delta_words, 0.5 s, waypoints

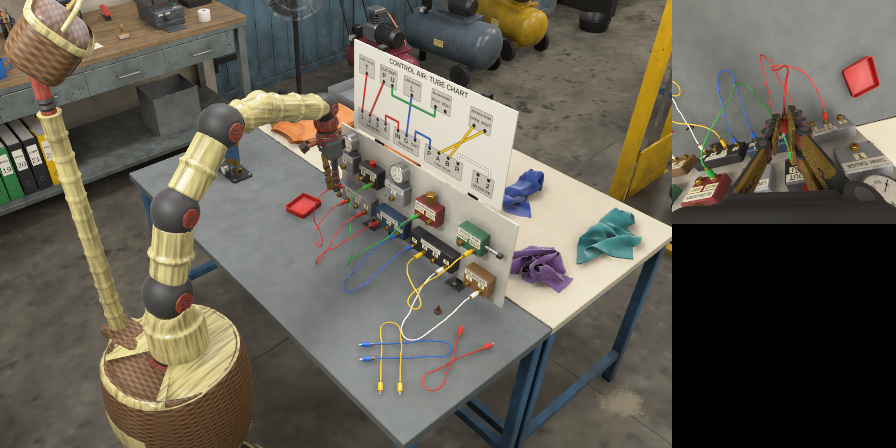R -22 1132 1660, 9 100 3, -40 1 91, 11. Base. Camera 1394, -1 61 79, 100 2 0

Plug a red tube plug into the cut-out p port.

R right 42 down 35 away 68 tipaway 1 ccw 15 close 11
